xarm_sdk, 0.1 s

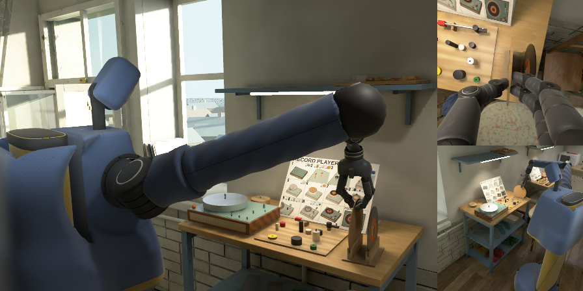R 794 -410 198, 24 9 -97, 34 -94 0, 1, tips 0 -13 177, 15 11 178, -15 9 178. Base. Camera -401 -1168 623, 61 78 -15, 78 -62 -3
arm.set_servo_cartesian([794.3, -409.5, 198.0, -179.8, -14.7, 19.9])
arm.set_gripper_position(5)
arm.move_thumb(0.0, -13.2, 176.8)
arm.move_index(15.2, 10.9, 177.8)
arm.move_middle(-15.2, 9.5, 178.4)
base.move(0.0, 0.0, 0.0)

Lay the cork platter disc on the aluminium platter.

arm.set_servo_cartesian([794.3, -409.4, 198.1, -179.8, -14.7, 19.9])
arm.set_gripper_position(0)
arm.move_thumb(0.0, -1.0, 171.8)
arm.move_index(15.2, 1.7, 174.8)
arm.move_middle(-15.2, 4.6, 175.3)
base.move(-0.1, -0.1, 0.0)
